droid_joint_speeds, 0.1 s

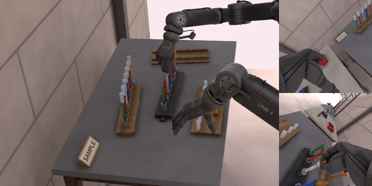R joints 58 43 -56 91 92 -64 -45, 552 -124 953, 13 10 -99, 19 97 12, 1, tips 12 33 105, 20 48 105, 5 43 104, -9 36 47, -18 35 43. L joints -66 73 94 125 88 -81 18, 362 437 1117, 0 0 -100, -100 0 0, 81, tips 13 10 103, 18 -89 104, 3 -90 105, -11 -90 102, -24 -88 86. Torso joints 726. Base. Camera 217 1435 1929, 23 -80 -56, -97 -22 -9

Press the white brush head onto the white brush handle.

[0.05, 0.04, -0.16, -0.06, 0.09, 0.12, -0.08, 1.00, 0.000, 0.010, -0.005, 0.000, 0.000, 0.000, 0.000, 0.000, 0.000, 0.000, 0.000, 0.000, 0.000, 0.000, 0.000, 0.00, 0.02, 0.01, -0.01, 0.00, -0.01, 0.01, 0.00, 0.000, 0.000, 0.000, 0.000, 0.000, 0.000, 0.000, 0.000, 0.000, 0.000, 0.000, 0.000, 0.000, 0.000, 0.000, -0.006, 0.000, 0.000, 0.00]
